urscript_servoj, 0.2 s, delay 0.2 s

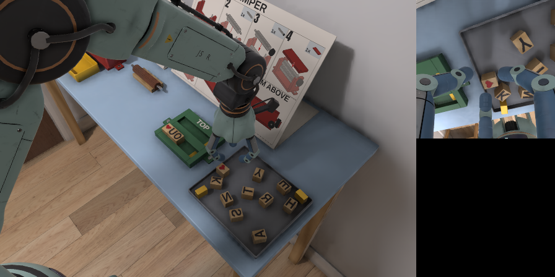R joints 3 26 99 1 46 135, 488 -25 68, 0 1 -100, -75 -66 -1, 37, tips 0 -27 146, 23 13 146, -23 14 147. Torso joints 250. Base. Camera 158 -330 687, 40 47 -79, 74 -67 -3
servoj([0.0543, 0.4451, 1.7284, 0.0235, 0.8076, 2.3503])
rq_move(188)
set_thumb([0.000, -0.027, 0.146])
set_index([0.023, 0.013, 0.146])
set_middle([-0.023, 0.014, 0.147])
set_torso([0.250])
set_base([0.000, 0.000, 0.0000])

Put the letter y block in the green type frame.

servoj([0.1402, 0.4965, 1.6459, 0.0308, 0.8408, 2.8863])
set_index([0.023, 0.014, 0.146])
set_middle([-0.023, 0.013, 0.146])
